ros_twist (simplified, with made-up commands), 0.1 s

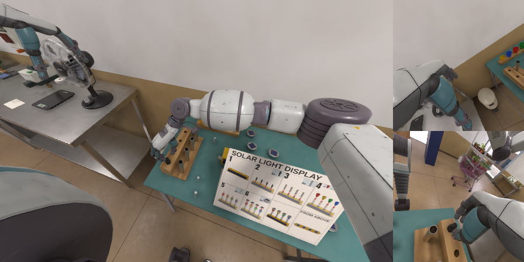R 422 277 139, -1 0 -100, -78 63 0, 30, tips 21 33 153, 34 83 155, 9 83 154. L 441 628 498, 0 0 -100, -100 -1 0, 119, tips 21 14 152, 30 -130 154, 6 -130 154. Base. Camera 159 28 690, 62 23 -75, 35 -94 0

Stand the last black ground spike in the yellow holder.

right_twist: {linear: {x: -0.001, y: 0.001, z: -0.004}, angular: {x: 0.00, y: 0.00, z: 0.00}}
right_gripper: {position: 0.030}
right_thumb: {thumb_x: 0.000, thumb_y: 0.000, thumb_z: 0.000}
right_index: {index_x: 0.000, index_y: 0.000, index_z: 0.000}
right_middle: {middle_x: 0.000, middle_y: 0.000, middle_z: 0.000}
left_twist: {linear: {x: 0.000, y: 0.000, z: 0.000}, angular: {x: 0.00, y: 0.00, z: 0.00}}
left_gripper: {position: 0.119}
left_thumb: {thumb_x: 0.000, thumb_y: 0.000, thumb_z: 0.000}
left_index: {index_x: 0.000, index_y: 0.000, index_z: 0.000}
left_middle: {middle_x: 0.000, middle_y: 0.000, middle_z: 0.000}
cmd_vel: {linear: {x: 0.000, y: 0.000}, angular: {z: 0.00}}
